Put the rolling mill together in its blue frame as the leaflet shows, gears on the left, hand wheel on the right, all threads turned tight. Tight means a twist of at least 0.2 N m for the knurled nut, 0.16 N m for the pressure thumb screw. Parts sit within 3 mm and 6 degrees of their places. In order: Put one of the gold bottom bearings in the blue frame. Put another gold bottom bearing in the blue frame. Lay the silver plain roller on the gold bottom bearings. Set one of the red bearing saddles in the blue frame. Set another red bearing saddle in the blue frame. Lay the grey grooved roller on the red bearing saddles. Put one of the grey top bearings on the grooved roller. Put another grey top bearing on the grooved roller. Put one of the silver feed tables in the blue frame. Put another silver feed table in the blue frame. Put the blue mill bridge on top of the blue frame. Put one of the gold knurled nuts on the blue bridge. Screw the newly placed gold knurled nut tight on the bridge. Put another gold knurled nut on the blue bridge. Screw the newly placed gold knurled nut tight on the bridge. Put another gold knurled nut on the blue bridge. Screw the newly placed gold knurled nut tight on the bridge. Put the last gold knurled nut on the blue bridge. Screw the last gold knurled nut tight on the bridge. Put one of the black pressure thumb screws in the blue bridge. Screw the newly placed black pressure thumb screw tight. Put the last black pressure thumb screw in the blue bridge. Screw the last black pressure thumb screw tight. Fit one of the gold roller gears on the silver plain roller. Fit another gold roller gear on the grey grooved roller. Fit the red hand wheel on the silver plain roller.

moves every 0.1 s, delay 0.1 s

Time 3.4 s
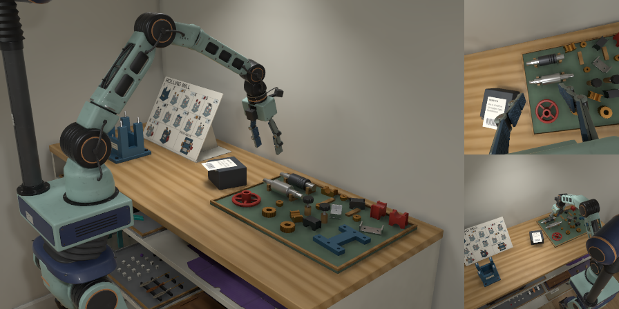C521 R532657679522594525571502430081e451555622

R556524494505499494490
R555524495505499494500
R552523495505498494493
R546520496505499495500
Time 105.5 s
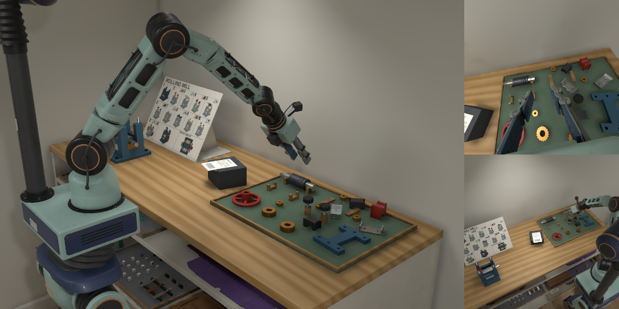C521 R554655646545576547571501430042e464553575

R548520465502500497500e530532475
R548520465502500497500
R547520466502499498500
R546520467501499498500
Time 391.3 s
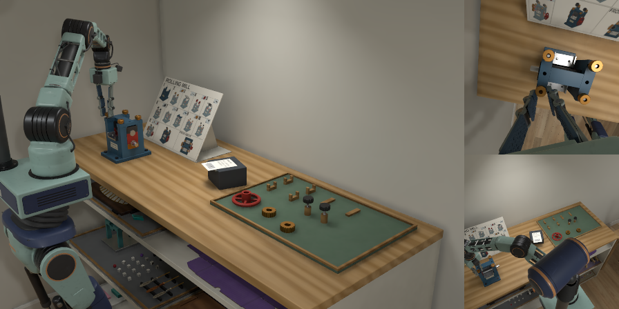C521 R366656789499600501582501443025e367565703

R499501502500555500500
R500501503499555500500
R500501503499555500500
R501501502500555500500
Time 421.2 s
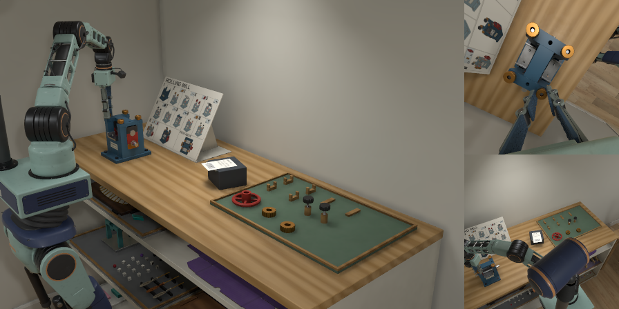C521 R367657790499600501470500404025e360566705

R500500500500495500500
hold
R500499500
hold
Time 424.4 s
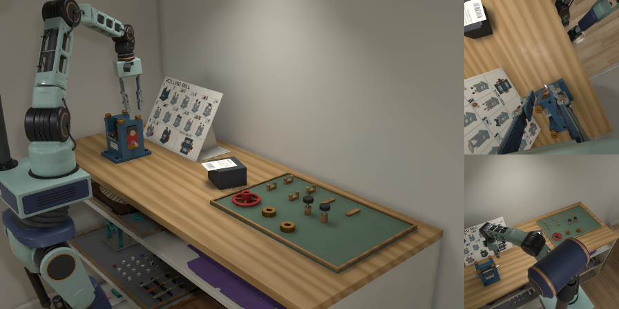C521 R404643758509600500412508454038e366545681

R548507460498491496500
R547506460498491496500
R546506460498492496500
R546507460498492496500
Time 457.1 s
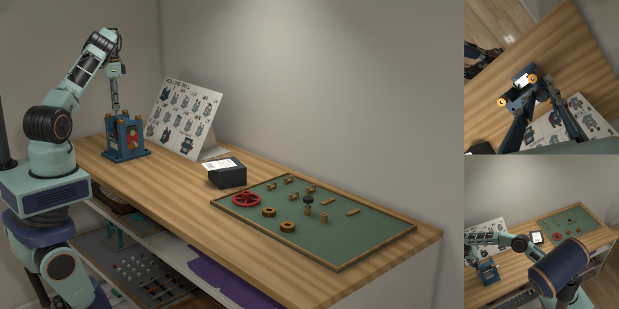C521 R375650796500600500470500595032e384578709

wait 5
R501500500
hold
hold
R501500500500523500500
R501500500500546500500
R501500500500554500500
R501500500500555500500
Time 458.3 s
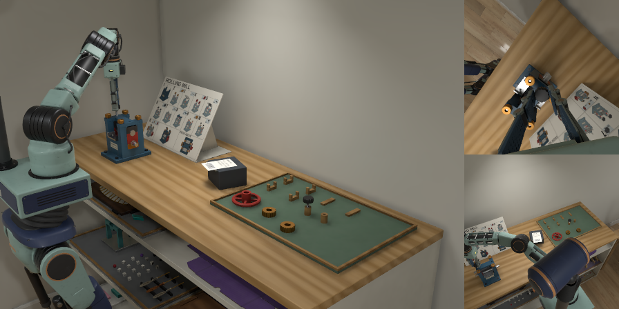C521 R375650796499600500503500600032e383577709

R501500500500554500500
R501500499499555499500
R501500499499556499500e495499501
R501500499499555500500
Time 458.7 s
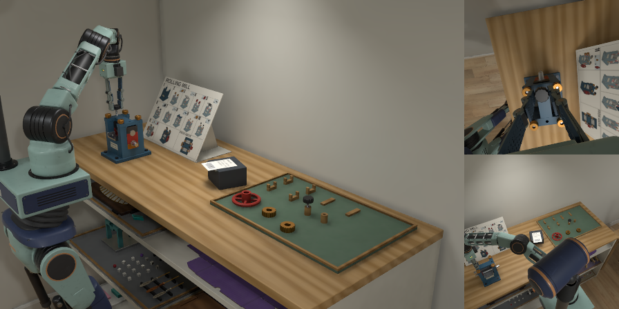C521 R375651796500600500583500556032e379575708

R501500499500554500500
R500500499499554500500
R500500499499554500500
R500500499499555500500
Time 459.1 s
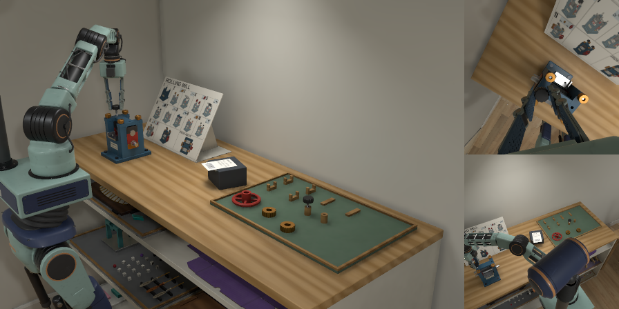C521 R375651796499600500597501476032e377574708

R500500499500555499500
R500500499499555499500
R500500499499555500500
R500500499499554500500
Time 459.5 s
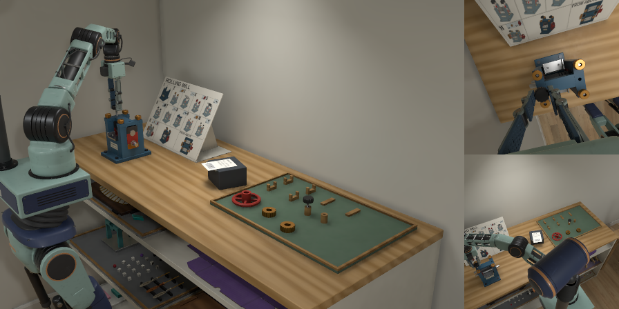C521 R375651796499600500547501412032e373573708

R499500499499554499500
R499500499499554499500
R500500500499555500500
R500500500500555500500
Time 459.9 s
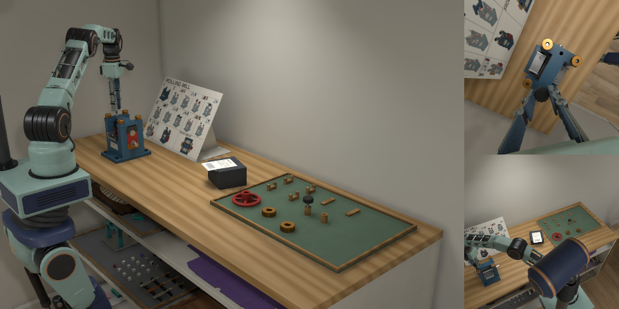C521 R375651796499600500467500405032e369573709

R500500500499555499500
R500500500499551500510
R500500500500531500509
R500500500500511500500
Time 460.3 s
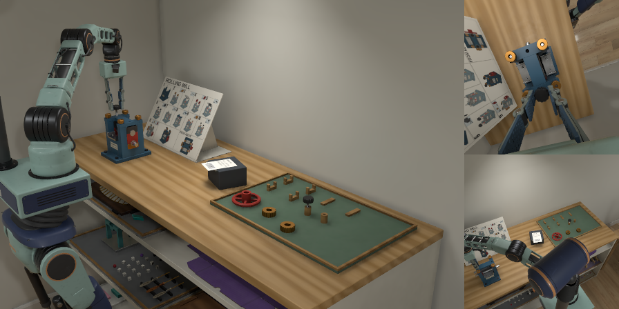C521 R375651796499600500414499450033e366573709

hold
R500500500500496499500
R500500500500476500500
R500500500500456500500e510501499
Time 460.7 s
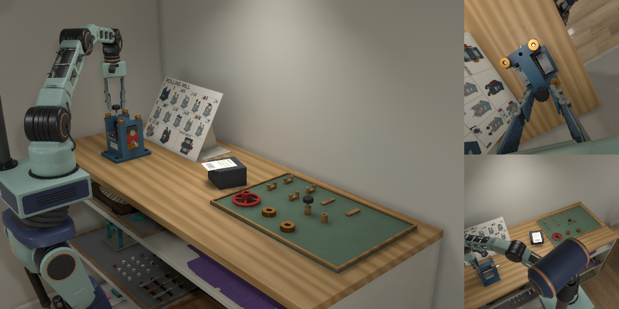C521 R375651796500600500410500457041e366572709

R501501500500447500500
R500500500500445500500
R499500500500445500500
R500500500500445501500
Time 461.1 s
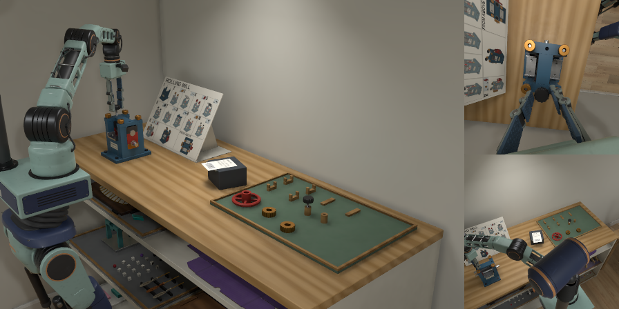C521 R375651796500600500473500404041e370573709

R501500500500446501500
R500500500500446500500
R499501500500445500500
R499501500500445500500
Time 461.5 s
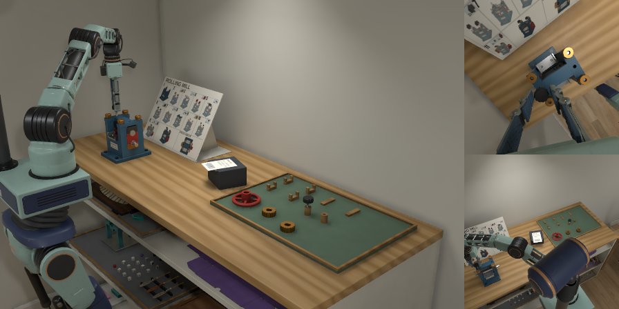C521 R375651796500600500553500415041e374574709

R501500500500445500500
R500500500500446500500
R500500500500446501500
R500500500500445501500
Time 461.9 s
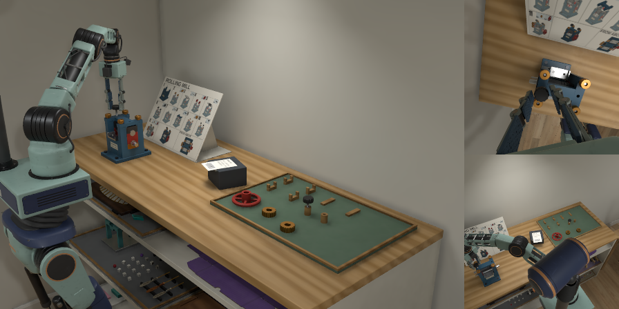C521 R375651796500600500598500482041e377575708

R500500500501446500500
R500500500501446500500
R499500500500446500500e510505501
R500500500500446500500
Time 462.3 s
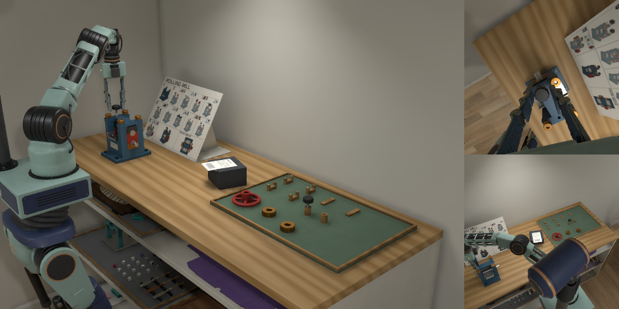C521 R375651796499600501580500560041e381576708

R500500500500445500500
R500500500500445500500
R500500500500445500500
R500500500500449500483
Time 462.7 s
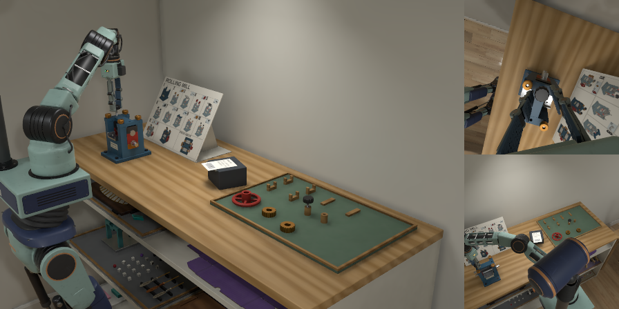C521 R375651796500600500509500600041e383578709

R500500500500468500500
hold
R500500500500499500500
hold
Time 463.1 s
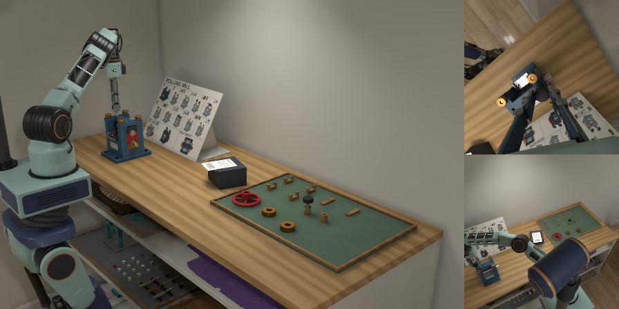C521 R375651796500600500470500596032e384579709

R500500500500500500492
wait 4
R500500500500523500500
R500501500500546500500
R500501500500554500500
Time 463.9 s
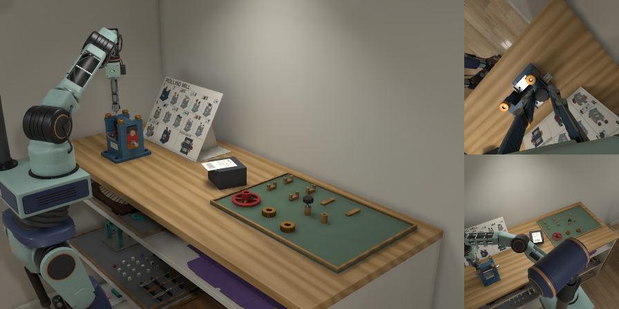C521 R375651796499600500494500600032e384578709

R500501500500554500500
R500501500500554500500
R500501500499554499500e495499499
R500501500499555499500
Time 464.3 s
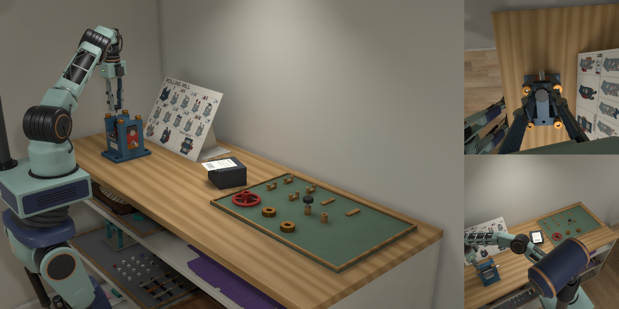C521 R375651796499600501577500564032e380576708

R500501500499555500500
R500501499500555500500
R500501499500554500500
R500501499499554500500
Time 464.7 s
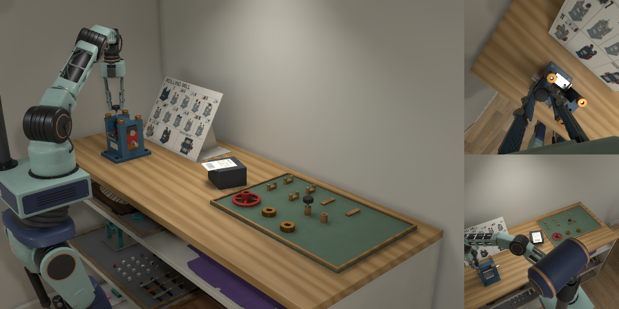C521 R375651796499600501599501487032e377574708

R500501499499555500500
R500501499499555500500
R500501499499555500500
R500501499499555500500
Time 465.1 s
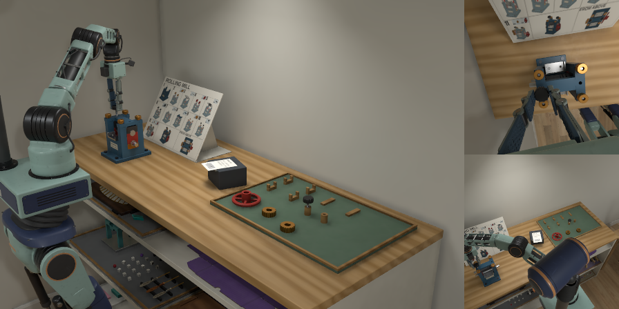C521 R375651796499600500556501417032e374573708

R500501499500554499500
R500501500499554499500
R500501500499555500500
R500501500500554500500
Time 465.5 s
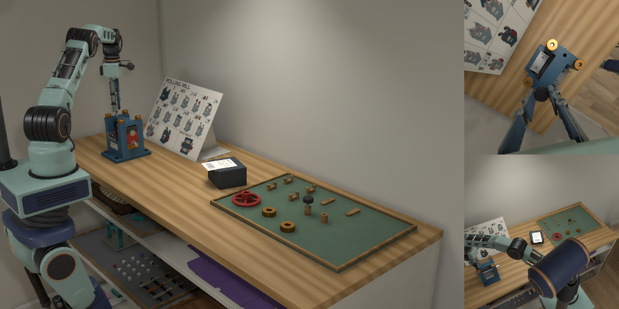C521 R375651796499600500477500403032e370573709

R500501500500555499500
R500501500499555499500e495501501
R500501500499551500510
R501500500500532500509
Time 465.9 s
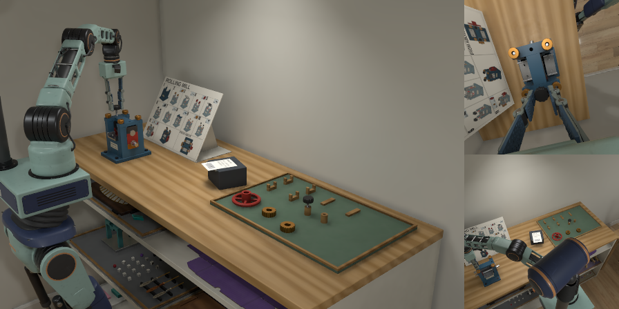C521 R375651796499600500413499450032e367573709

hold
hold
R500500500500496500500
R500500500500477500500
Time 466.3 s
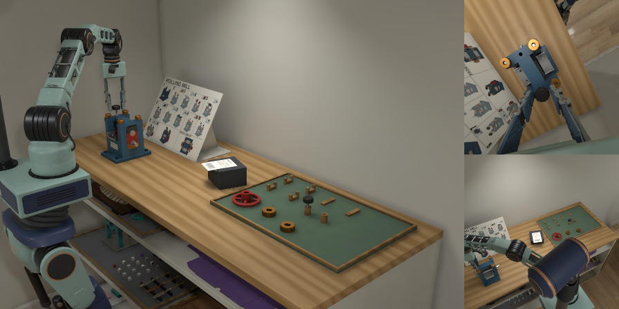C521 R375651796500600500409500458041e367572709

R500500500500456500500
R500500500500447500500
R500500500500446500500
R500500500500445501500
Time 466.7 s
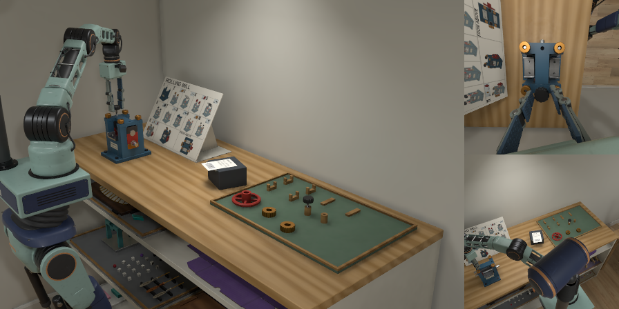C521 R375651796500600500462500407041e370572709

R500500500500445501500
R500500500500446500500
R499500500500446500500
R500500500500445500500
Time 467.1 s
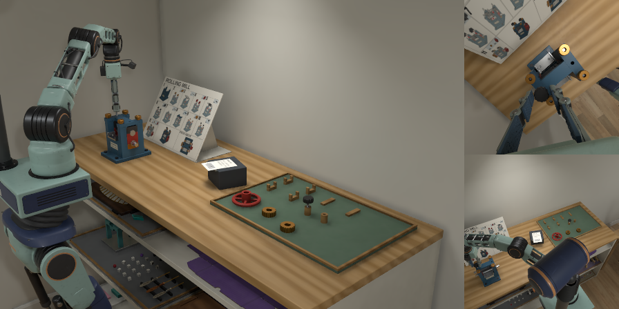C521 R375651796500600500543500410041e373573709

R500501500500445500500
R500501500500445500500
R500500500500446500500
R500499500500446501500
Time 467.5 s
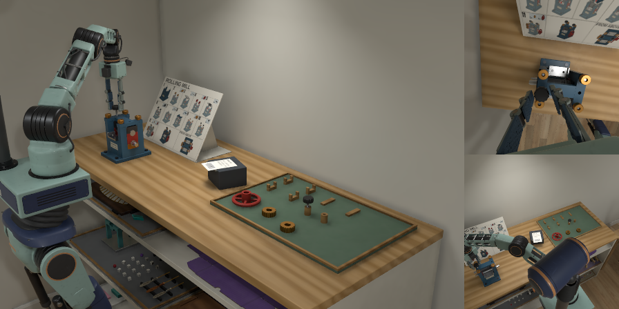C521 R375651796500600500596500472041e376574708

R500500500500445501500
R500500500500446500500
R500500500500445500500
R499500500500446500500e510506500
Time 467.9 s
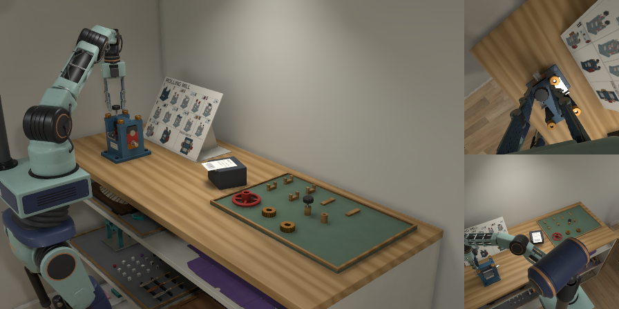C521 R375651796499600500585501552041e379575709

R500501500501445500500
R500500500501445500500
R500499500500446500500
R500500500500446500500
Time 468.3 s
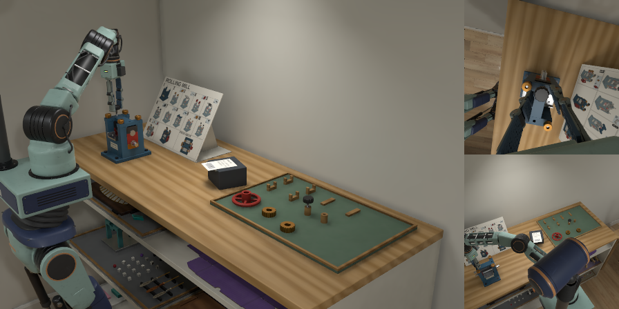C521 R375651796500600501529500596041e383577708

R500501501500450500483
R500500500500468500500
R500500500500489500500
hold
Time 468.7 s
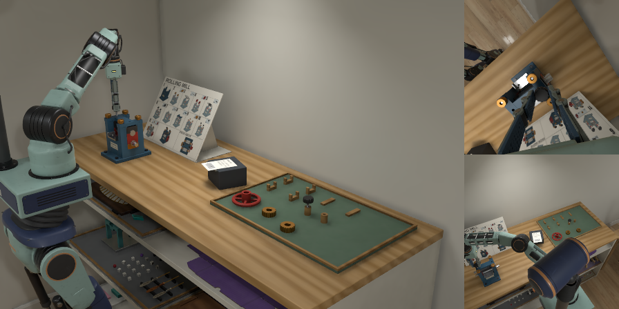C521 R375651796500600500471500596033e385579709

hold
R500500500500501500492
hold
hold
R500500500500523500500
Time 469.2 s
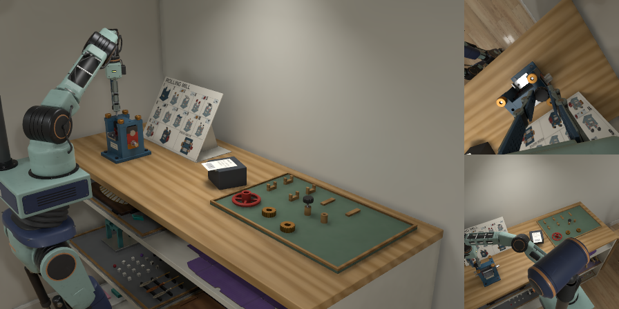C521 R375651796500600500471500596032e385578709

R500500500500546500500
R500500500500554500500
R500500500500554500500
R500500500499554500500
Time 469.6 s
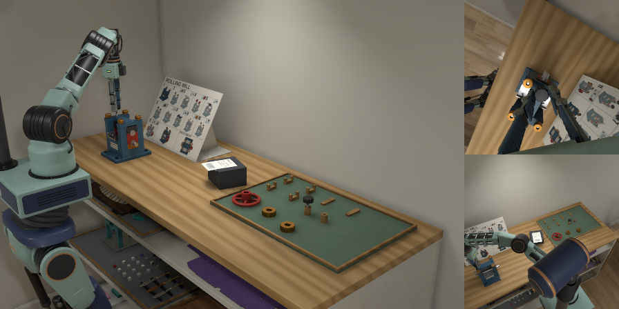C521 R375651796499600500535500594032e382576708

R500500500499554500500
R500500500500555500500
R500500500499555500500e494499500
R500500500499555500500
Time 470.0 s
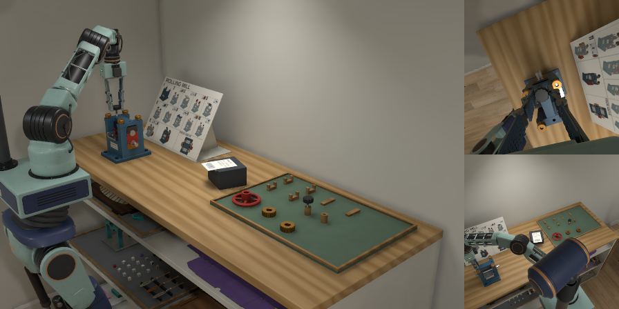C521 R375651796499600501593500538032e379575708

R500500500499554500500
R500500500500554500500
R500500500500554500500
R500500500500554500500
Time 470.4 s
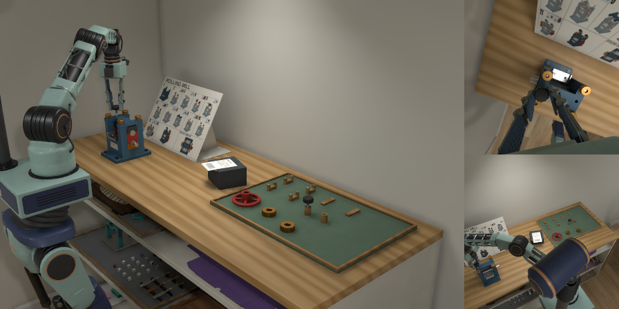C521 R375651796499600500590501457032e375574708

R500500500500554500500
R500500500499555500500
R500500500499553500500
R500500500500486500500
